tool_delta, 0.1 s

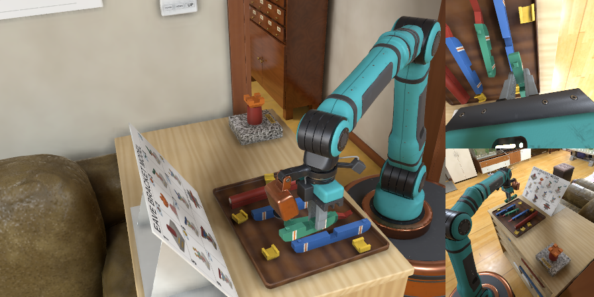R 171 659 741, 0 100 -1, 40 -1 -92, 17. Camera 764, -3 53 85, 100 6 0

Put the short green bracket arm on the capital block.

R517434459500500524492
